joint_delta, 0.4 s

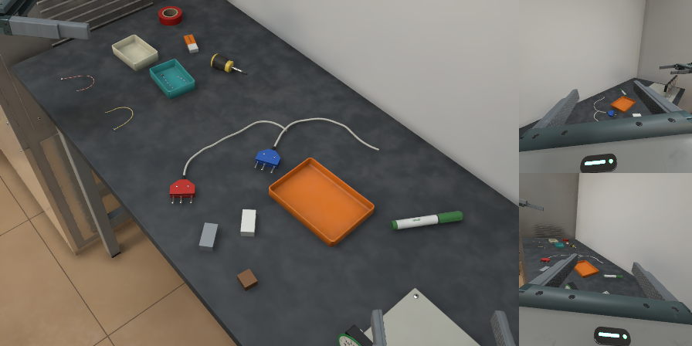R joints 9 39 18 115 -82 60 -42, 603 -329 238, 67 74 -7, 75 -66 5, 128. L joints -1 57 26 123 -73 46 -23, 559 371 320, 72 -69 -7, -68 -72 12, 128. Torso joints 714. Camera 273 -403 829, 41 50 -77, 77 -64 0

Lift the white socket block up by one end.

R500503489512484496517446 L503505490503499497513452
